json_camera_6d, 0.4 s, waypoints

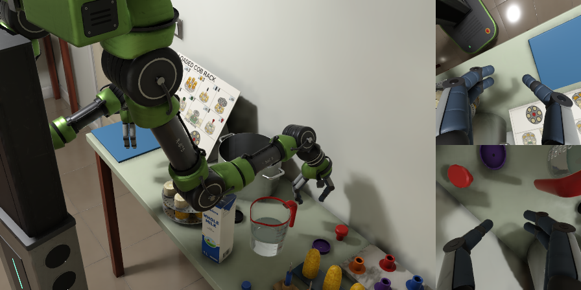R 290 164 1425, -4 83 56, -100 0 -8, 52, tips 0 -35 146, 12 34 146, -12 34 147. L -300 -20 1582, -3 82 57, -11 -57 81, 48, tips 0 33 145, 12 -32 146, -12 -32 147. Base. Camera 1902, 3 -82 -57
{"right": {"position": [0.290, 0.164, 1.425], "rotation": [0.064, 0.565, -0.823, -0.997, 0.000, -0.077], "gripper": 0.052, "thumb": [0.000, -0.035, 0.146], "index": [0.012, 0.034, 0.146], "middle": [-0.012, 0.034, 0.147]}, "left": {"position": [-0.300, -0.020, 1.582], "rotation": [-0.993, 0.040, -0.109, -0.112, -0.571, 0.813], "gripper": 0.048, "thumb": [0.000, 0.033, 0.145], "index": [0.012, -0.032, 0.146], "middle": [-0.012, -0.032, 0.147]}, "base": [0.000, 0.000, 0.000]}

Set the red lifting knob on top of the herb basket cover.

{"right": {"position": [0.385, 0.226, 1.380], "rotation": [0.079, 0.571, -0.817, -0.996, 0.019, -0.083], "gripper": 0.052, "thumb": [0.000, -0.036, 0.146], "index": [0.012, 0.034, 0.146], "middle": [-0.012, 0.034, 0.147]}, "left": {"position": [-0.300, -0.020, 1.582], "rotation": [-0.993, 0.038, -0.108, -0.110, -0.572, 0.813], "gripper": 0.048, "thumb": [0.000, 0.033, 0.145], "index": [0.012, -0.031, 0.146], "middle": [-0.012, -0.032, 0.147]}, "base": [0.000, 0.000, 0.000]}
